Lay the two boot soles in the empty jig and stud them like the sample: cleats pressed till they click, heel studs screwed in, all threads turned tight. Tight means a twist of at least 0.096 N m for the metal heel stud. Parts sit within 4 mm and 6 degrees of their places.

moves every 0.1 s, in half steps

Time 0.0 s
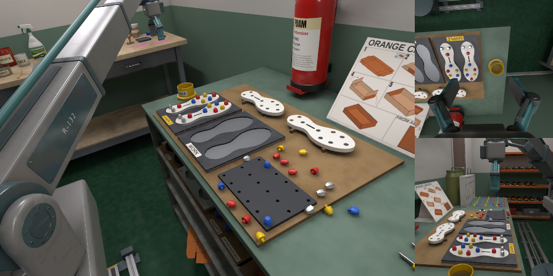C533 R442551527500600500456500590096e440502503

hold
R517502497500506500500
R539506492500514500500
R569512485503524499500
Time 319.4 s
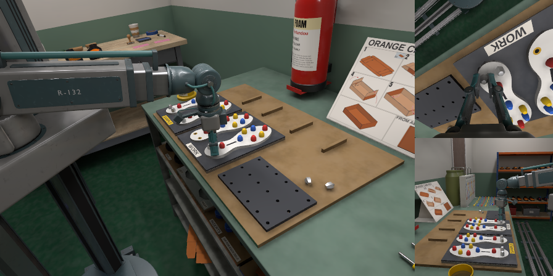C533 R491617416500600500509500600015e468555408

R501502498500630500500
R501502498500628500500
R501502498500628500500
R500502500500628500500
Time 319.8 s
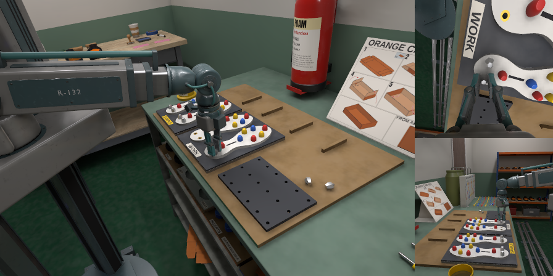C533 R491617416500600500569500572015e468555408

R500502500499630502500
R500502500499628502500
R500502500499628502500
R498502499500628500500
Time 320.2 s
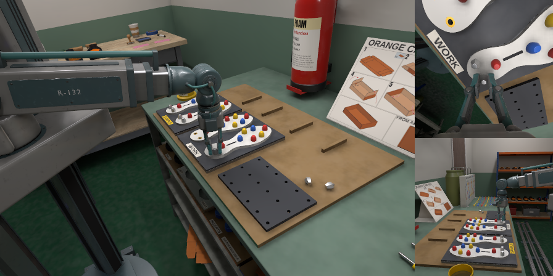C533 R491617416500600500600500495015e468556408

R498502499500630500500
R498502499500630500500
R498502499499622502500
R498502499499586502500
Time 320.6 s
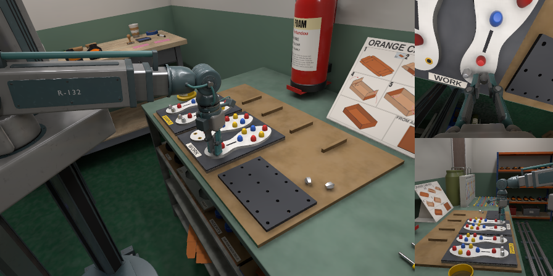C533 R491617416500600500569500428015e468556408

hold
R498502499500516500500
hold
hold
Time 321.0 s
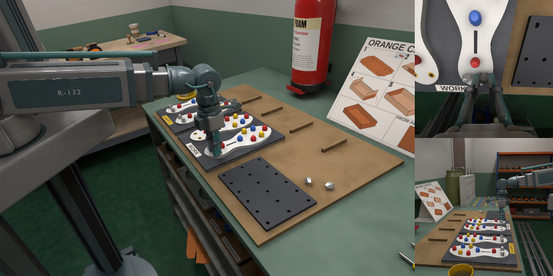C533 R491617416500600500553500415015e468556408

hold
R500502500499498502510
R500502500499498502508
hold
hold
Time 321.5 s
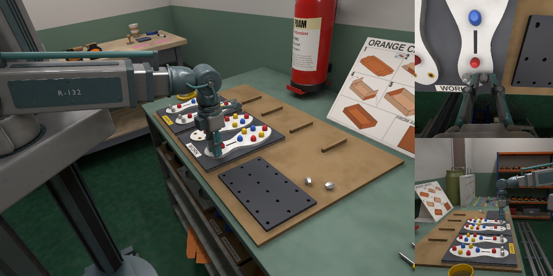C533 R491617416500600500553500415024e468556408

hold
hold
R500498500500476500500
R500498500500434500500
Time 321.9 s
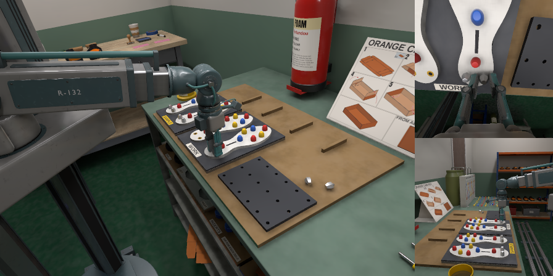C533 R491617416499600500559500420024e468556408

R500500500501394498500
R500500500500372500500
R498500499500366500500
R500500500500364500500
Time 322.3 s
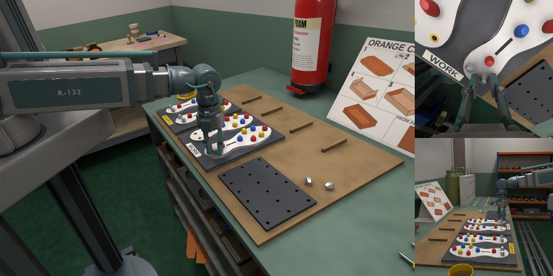C533 R491617416500600500598500480024e468556408

R500500500502364501500
R500500500502364501500
R500500500500364500500
R500500500500364500500
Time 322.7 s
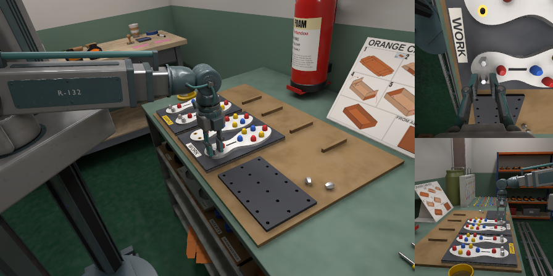C533 R491617416500600500582500557024e468556408

R500500500500364500500
R500500500500366500500
R500500500500366500500
R500500500500364500500
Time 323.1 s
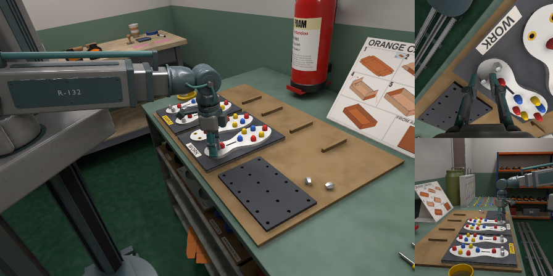C533 R491617416500600500526500596024e468556408

R500500500500364500500
R500500500500364500500
R500500500500364500500
R500500500500364500500
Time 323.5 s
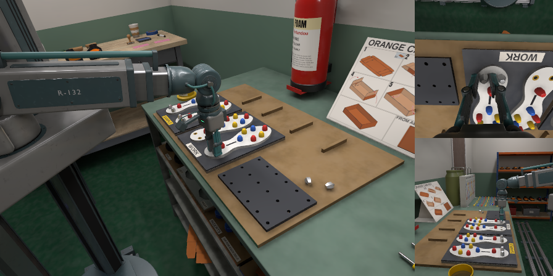C533 R491617416500600500440500580024e468556408

R500500500500364500500
R500500500500364500500
R500500500500364500500
R500500500500364500500
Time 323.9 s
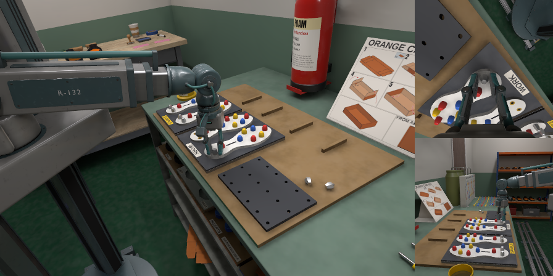C533 R491617416500600500401500512024e468556408

R500500500500364500500
R500500500500364500500
R499500502500364500500
R500500500500364500500
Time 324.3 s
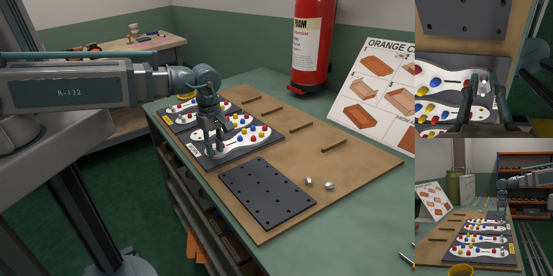C533 R491617416500600500417500445024e468556408

R500500500500388500500
R500500500500432500500
hold
R500500500500492500500
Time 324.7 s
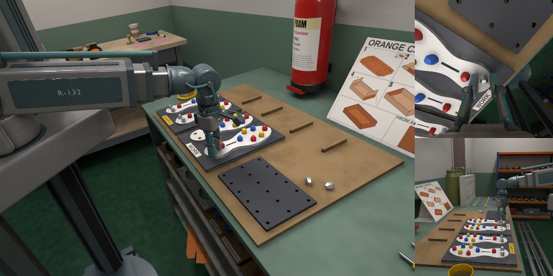C533 R491617416500600500453500412024e468556408

hold
hold
R500500500500500500476
hold
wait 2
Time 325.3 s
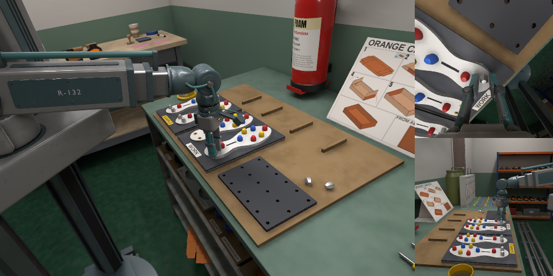C533 R491617416500600500454500411017e468556408

hold
hold
hold
hold
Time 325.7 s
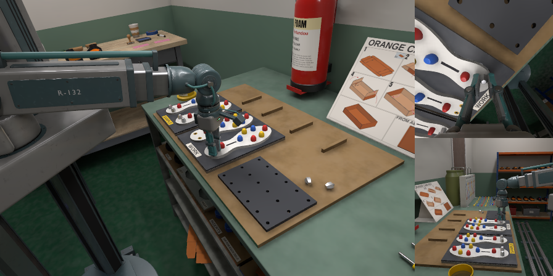C533 R491617416500600500454500411015e468556408

R500502500500510500500
R500502500500524500500
R500502500500556500500
R500502500500592500500
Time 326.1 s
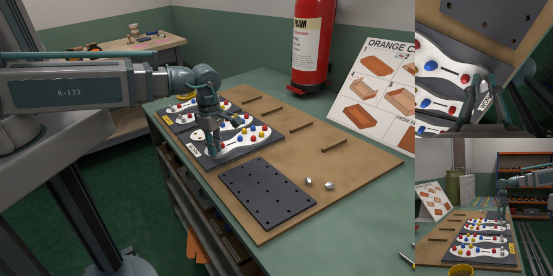C533 R491617416500600500437500422015e468556408

R500502500500620500500
R500502500500636500500
R500502500500640500500
R500502500500640500500
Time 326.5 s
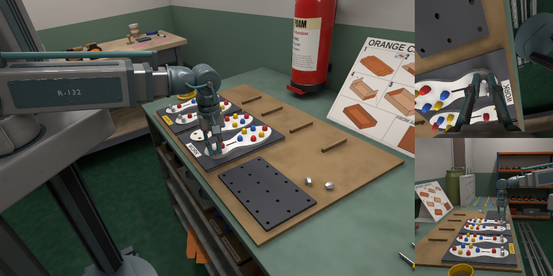C533 R491617416500600500401500490015e468556408

R500502500500640500500
R500502500500642500500
R500502500500642500500
R500502500500642500500
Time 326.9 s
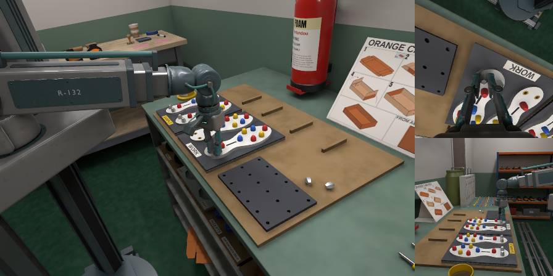C533 R491617416500600500426500567015e468556408

R500502500500640500500
R500502500500640500500
R500502500500642500500
R500502500500642500500
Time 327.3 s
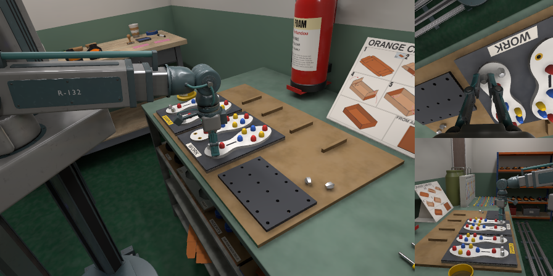C533 R491617416500600500500500600015e468556408

R500502500500642500500
R500502500500640500500
R500502500500640500500
R500502500500642500500
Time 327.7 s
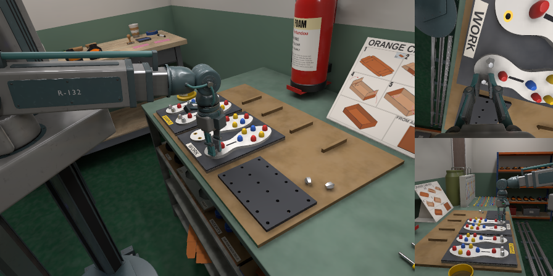C533 R491617416500600500574500567015e468556408

R500502500500642500500
R500502500500642500500
R500502500500640500500
R500502500500642500500
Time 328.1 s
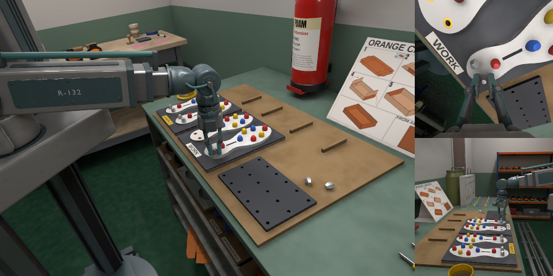C533 R491617416500600500600500490015e468556408

R500502500500642500500
R500502500500642500500
R500500500500616500500
R500500500500572500500
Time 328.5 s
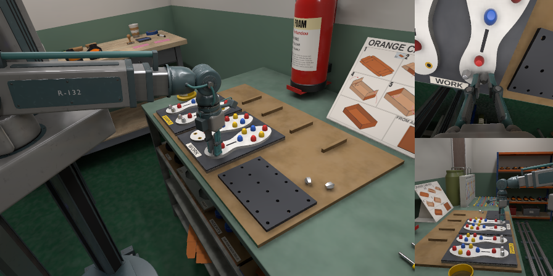C533 R491617416500600500565500424015e468556408

hold
hold
hold
hold
R500500500500500500510
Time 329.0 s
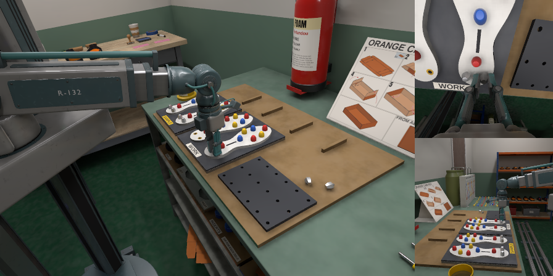C533 R491617416500600500559500419015e468556408

R500500500500500500508
hold
hold
R500500500500492500500
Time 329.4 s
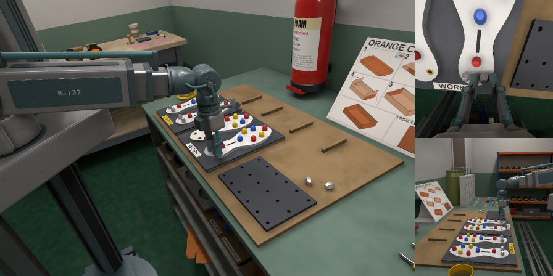C533 R491617416500600500559500419024e468556408

R500500500500454500500
R500500500500412500500
R500500500500382500500
R500500500500370500500
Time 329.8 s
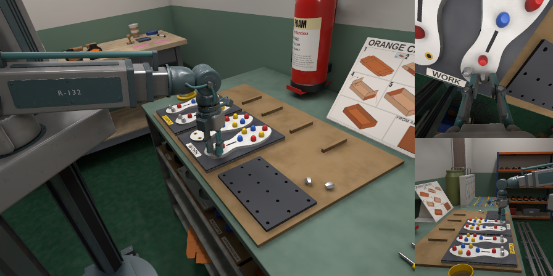C533 R491617416500600500586500449024e468556408

R500500500500366500500
R500500500500364500500
R500502500500364500500
R500502500500364500500
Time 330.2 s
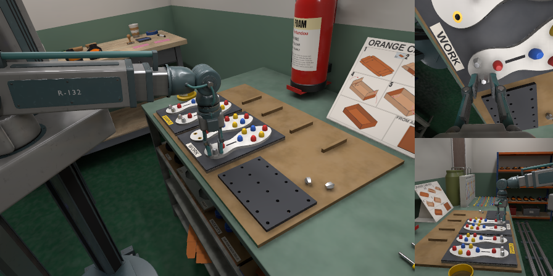C533 R491617416500600500599500516024e468556408

R500500500500364500500
R500500500500364500500
R500500500500364500500
R500500500499364502500
